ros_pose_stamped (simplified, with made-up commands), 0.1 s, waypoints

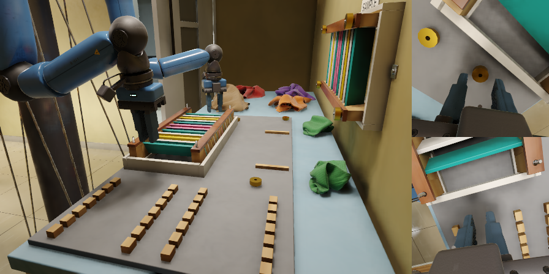R 359 -181 126, 2 14 -99, 100 -9 0, 18. L 375 369 65, 0 0 -100, -86 -50 0, 37. Base. Camera 667 -728 328, -28 90 -32, 96 28 -3
right_pose: {position: {x: 0.3587, y: -0.1814, z: 0.1264}, orientation: {x: -0.735, y: -0.674, z: -0.053, w: 0.047}}
right_gripper: {position: 0.0177}
left_pose: {position: {x: 0.3749, y: 0.3690, z: 0.0648}, orientation: {x: -0.867, y: 0.499, z: 0.001, w: 0.002}}
left_gripper: {position: 0.0367}
base: {forward: 0.0000, left: 0.0000, turn_left: 0.000}

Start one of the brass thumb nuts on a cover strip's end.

right_pose: {position: {x: 0.3592, y: -0.1816, z: 0.1266}, orientation: {x: -0.740, y: -0.669, z: -0.052, w: 0.048}}
left_pose: {position: {x: 0.3746, y: 0.3692, z: 0.0335}, orientation: {x: -0.867, y: 0.499, z: 0.001, w: 0.002}}
base: {forward: 0.0002, left: 0.0000, turn_left: 0.000}
